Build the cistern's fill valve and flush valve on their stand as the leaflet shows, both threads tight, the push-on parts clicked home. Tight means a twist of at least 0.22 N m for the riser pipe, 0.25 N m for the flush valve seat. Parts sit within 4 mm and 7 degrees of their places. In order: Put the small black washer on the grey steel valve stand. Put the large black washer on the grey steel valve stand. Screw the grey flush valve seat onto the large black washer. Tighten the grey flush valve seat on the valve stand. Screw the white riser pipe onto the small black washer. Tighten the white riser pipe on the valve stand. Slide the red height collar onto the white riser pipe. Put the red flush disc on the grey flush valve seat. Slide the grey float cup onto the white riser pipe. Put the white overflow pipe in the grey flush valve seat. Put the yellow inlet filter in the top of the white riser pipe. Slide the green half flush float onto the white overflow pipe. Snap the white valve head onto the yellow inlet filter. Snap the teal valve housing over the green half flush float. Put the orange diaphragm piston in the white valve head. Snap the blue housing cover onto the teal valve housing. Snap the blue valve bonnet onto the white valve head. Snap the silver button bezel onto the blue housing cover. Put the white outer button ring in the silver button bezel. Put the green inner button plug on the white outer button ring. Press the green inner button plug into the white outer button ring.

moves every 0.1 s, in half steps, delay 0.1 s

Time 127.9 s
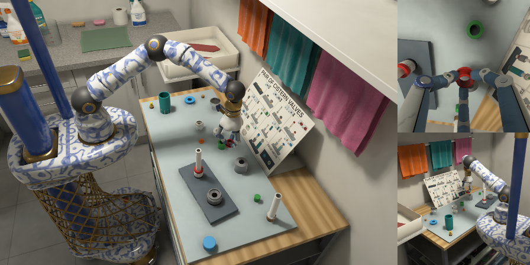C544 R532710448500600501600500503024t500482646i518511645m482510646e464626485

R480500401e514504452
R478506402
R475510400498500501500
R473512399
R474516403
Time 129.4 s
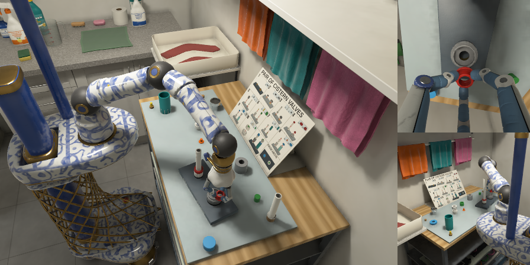C544 R520716394500600500600500503024t500482646i518511645m482510646e469633454

R486504520
R482506526
R482510526
R487512518
R493512511
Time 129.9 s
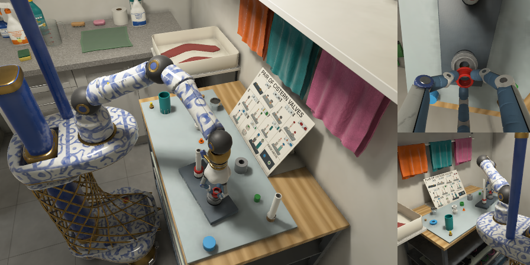C544 R516718400501600500600499503024t500482646i518511645m482510646e468629460

R498512505
R499514503
R498514501
R499512498
R499508498
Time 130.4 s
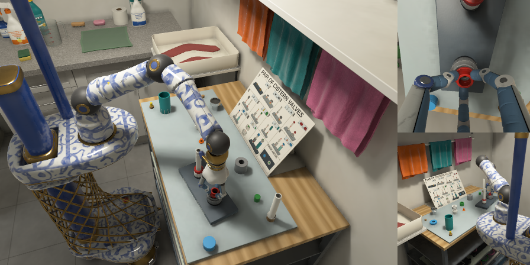C544 R515722400500600500600500503024t500482646i518511645m482510646e469630460

R500502500t500510496i488492494m514493493
hold
hold
Rt500507497i491494496m510494495
Rt500503499i497498499m503498499
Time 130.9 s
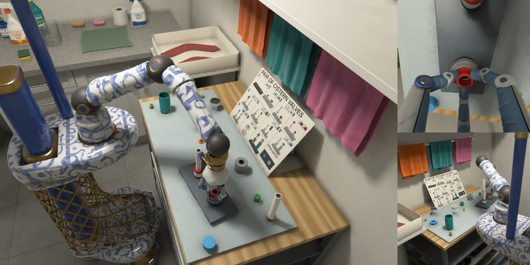C544 R515723400500600500600500503024t500482646i519510646m482510646e469630460

Rt500499500i500501500m499500500
Rt500499500i501501500m499501500
Rt500498500i501501500m499501500
Rt500498500i502501500m498501500
Rt500496500i503502500m497502500
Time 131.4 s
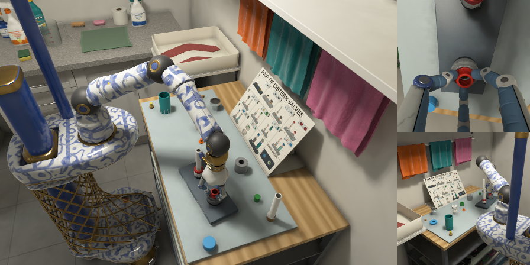C544 R515723400500600500600500503029t500480647i521512646m480512646e469630460

Rt500495500
Ri501501500m498501500
Rt500497500
hold
hold
